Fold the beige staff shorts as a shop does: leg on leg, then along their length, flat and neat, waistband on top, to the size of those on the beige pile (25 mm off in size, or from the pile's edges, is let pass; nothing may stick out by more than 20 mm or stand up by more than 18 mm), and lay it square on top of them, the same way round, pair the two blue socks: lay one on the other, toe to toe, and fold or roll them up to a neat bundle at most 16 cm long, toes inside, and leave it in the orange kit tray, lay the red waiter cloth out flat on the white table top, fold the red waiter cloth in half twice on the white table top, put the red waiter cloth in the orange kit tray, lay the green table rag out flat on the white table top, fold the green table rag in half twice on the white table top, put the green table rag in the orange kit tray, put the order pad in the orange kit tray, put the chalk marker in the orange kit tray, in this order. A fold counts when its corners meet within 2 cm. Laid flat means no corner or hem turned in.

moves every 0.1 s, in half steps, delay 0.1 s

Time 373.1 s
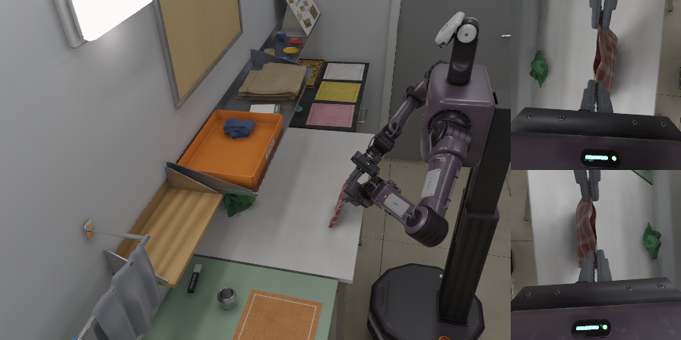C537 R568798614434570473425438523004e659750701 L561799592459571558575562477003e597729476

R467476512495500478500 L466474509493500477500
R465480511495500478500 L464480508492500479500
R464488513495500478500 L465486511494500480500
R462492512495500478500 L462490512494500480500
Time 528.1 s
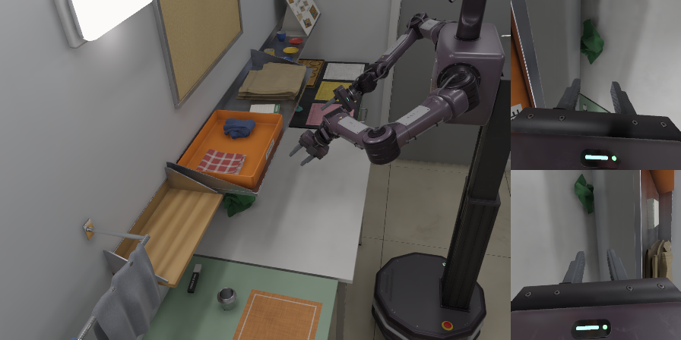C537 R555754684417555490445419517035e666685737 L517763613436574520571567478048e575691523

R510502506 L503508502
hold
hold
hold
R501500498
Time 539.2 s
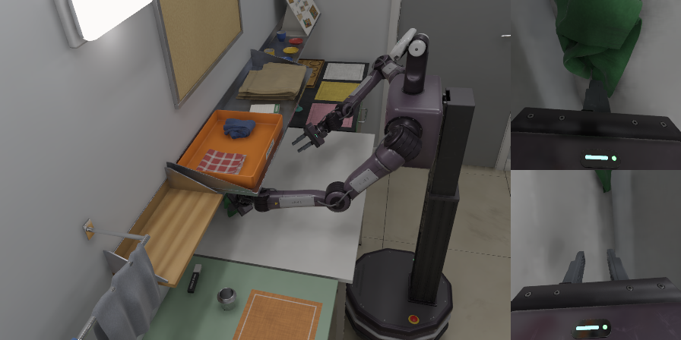C537 R521805697416554490445418517035e634734748 L444827621453574547553567448000e552775567

L507518511
L506520509
L503516502
hold
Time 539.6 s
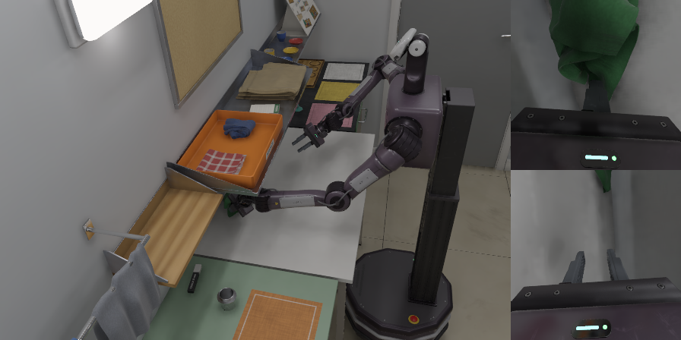C537 R521805697416554490445418517035e634734748 L444831623453574547553567448000e552775568

L505506496
L510506492500498500500
L514506485498496499500e516514501
L523506474499490497500
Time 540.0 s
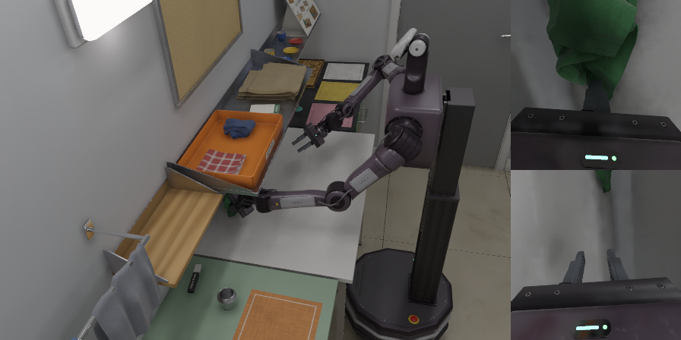C537 R521805697416554490445418517035e634734748 L445831623452574547552568448000e553776568

L533506469501486498500
L543506468498480499500
L551506471498474499500
L557506476499472497500
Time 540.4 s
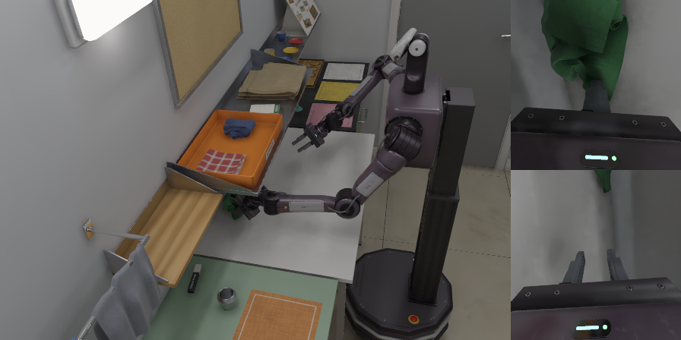C537 R521805697416554490445418517035e634734748 L451831617447574542558567454000e563784565

L561506481499470494500
L561506486499468494500
L561506489498468496500
L561506489499472494500
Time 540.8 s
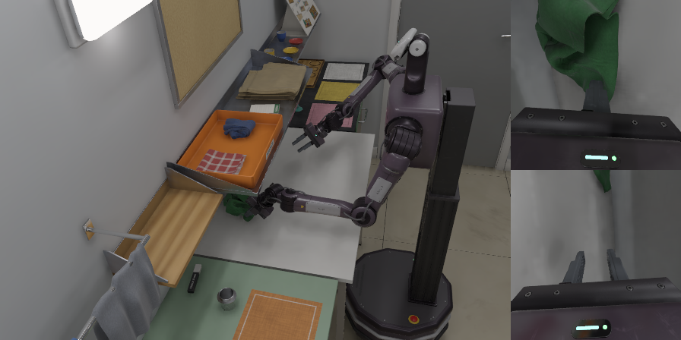C537 R522805697416554490445418517035e634734748 L463831613440575529568566468000e577791560

L562506491499474494500
L561506496497474493500
L561506500497476493500
L562506503499478494500
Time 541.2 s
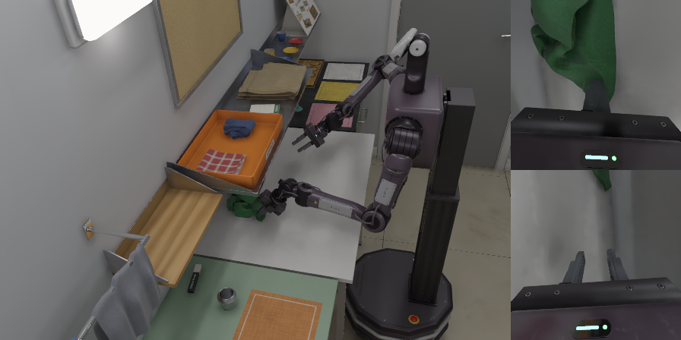C537 R522805697416554490445418517035e634734748 L475831612438577515575564482000e586793555

L562506506499480494500
L561506507499480494500e497496482
L561506507499480494500e490494482
L562506510499482494500e479490480
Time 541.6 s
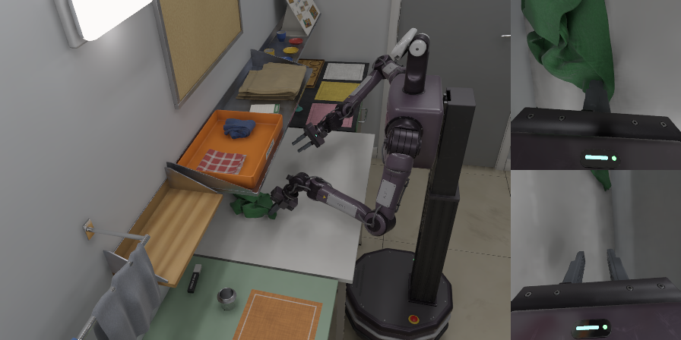C537 R522805697416554490445418517035e634734748 L488831614439579505578562493000e587793549

L559506511499484494500e470486479
L559506511499484494500
L559506511500486496500
L554506512500488496500
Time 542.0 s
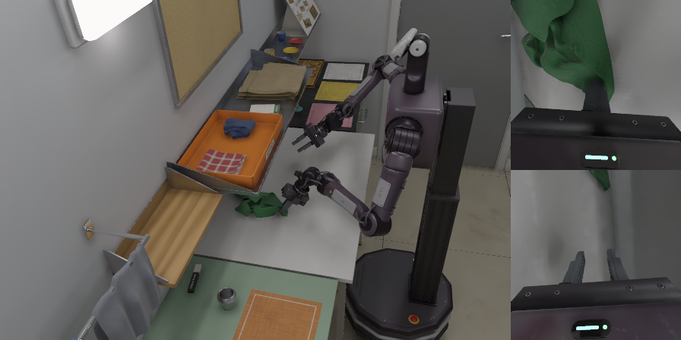C537 R522805697416554490445418517035e634734748 L500831617440580498580560503000e580789544

L548506511499490494500
L535506508500494496500
L524506503500496496500
hold
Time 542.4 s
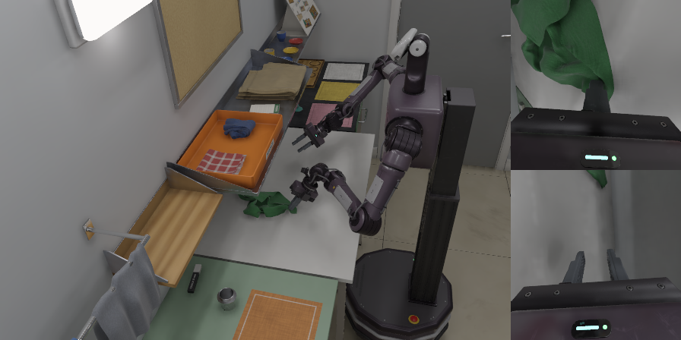C537 R521805697416554490445418517035e634734748 L509831619442581494581558509000e572785542

hold
hold
hold
B497500500
B488500500
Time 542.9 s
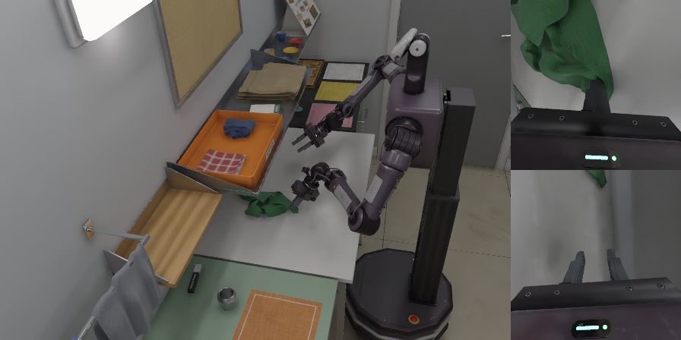C537 R522805697416554490445418517035e634734748 L510831619443582493581558510000e571785543

B474500500
B461500500
B451500500
B444500500
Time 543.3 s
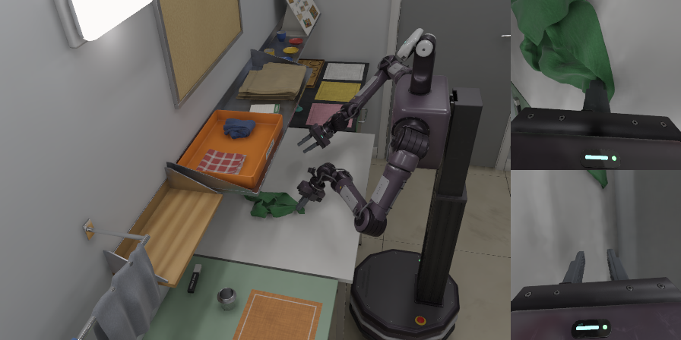C537 R531806694416554490445418517035e644734745 L519831617443582493581558510000e580784539

B440500500
L503506499 B439500500
B441500500
B446500500
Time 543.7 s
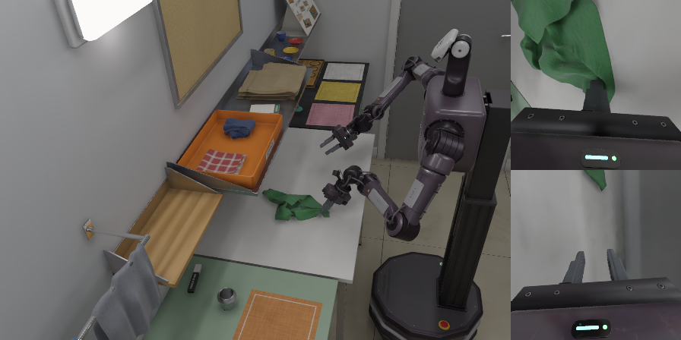C537 R556805686416554490445418517035e669734737 L545831609443582493581558510000e606784532

B454500500
B464500500
B476500500
B489500500
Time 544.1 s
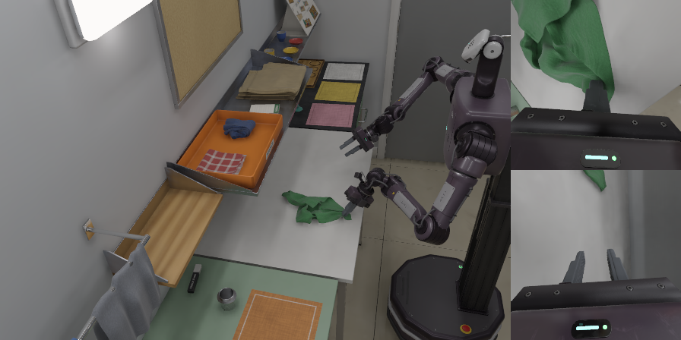C537 R577805680416554490446418517035e688734731 L566831603443582493581558510000e626785526

hold
hold
hold
hold
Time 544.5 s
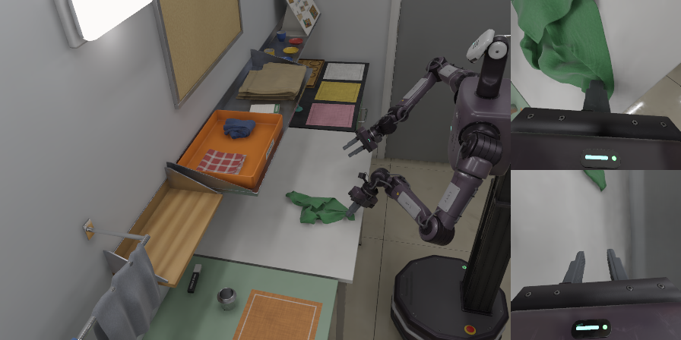C537 R578806679416554490445418517035e691734730 L568831602443582493581557510000e629785526

hold
hold
hold
hold
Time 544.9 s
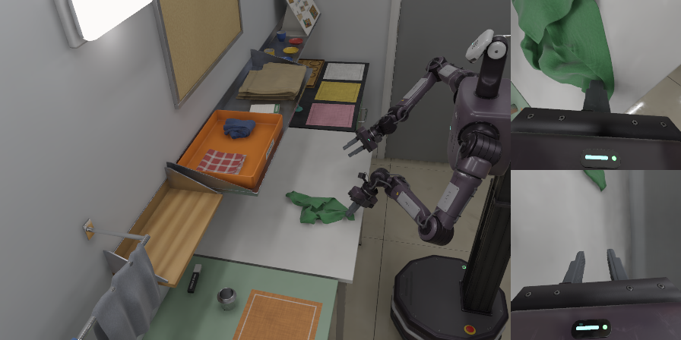C537 R579805679416554490445418517035e691734730 L568831602443582493581558510000e628785525

L501500498500500500500
Le501496491
Le501494484
hold
Le503496488
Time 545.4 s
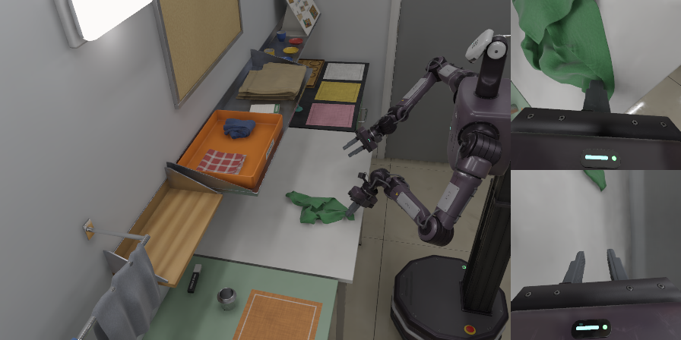C537 R579805679416554490445418517035e691734730 L568831602443582493581558510000e627783523

hold
Le502496489
hold
hold
